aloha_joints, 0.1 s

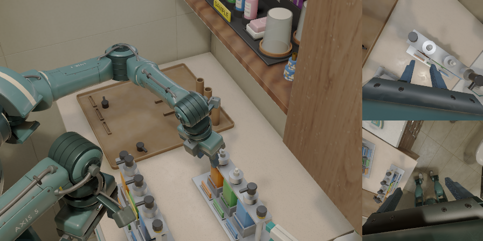R joints 119 15 -92 87 118 -97 74, 416 -9 353, 0 0 -100, 0 -100 0, 110. L joints 71 66 -66 102 68 -101 99, 469 409 167, 11 25 -96, 93 -37 0, 39. Torso joints 463. Base. Camera 750 -380 1063, -30 67 -67, 92 39 -2
[1.236, 1.149, -1.149, 1.773, 1.181, -1.757, 1.736, 0.35, 2.083, 0.260, -1.604, 1.523, 2.063, -1.689, 1.285, 1.00, 0.463, 0.000, 0.000, 0.000]

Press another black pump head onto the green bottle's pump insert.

[1.140, 1.290, -1.135, 1.897, 1.218, -1.726, 1.947, 0.35, 2.083, 0.260, -1.604, 1.524, 2.062, -1.689, 1.286, 1.00, 0.463, 0.000, 0.000, 0.000]
